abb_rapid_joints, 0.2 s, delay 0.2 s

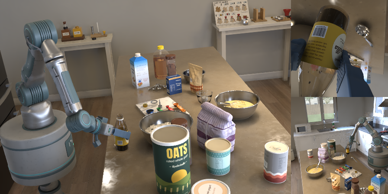R joints 53 35 120 61 63 -152, 435 -210 124, 50 64 -59, -78 62 2, 61. Torso joints 272. Base. Camera 593 -1586 853, -1 92 -39, 99 -3 -10
MoveAbsJ [52.6,35.0,119.8,60.9,63.5,-151.5], vmax, fine, tool0;
g_MoveTo 60.7;
Set_torso [272.1];
Set_base [0.0,0.0,0.0];

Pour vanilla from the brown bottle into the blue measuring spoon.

MoveAbsJ [54.8,43.8,114.0,58.3,67.7,-158.5], vmax, fine, tool0;
g_MoveTo 50.0;
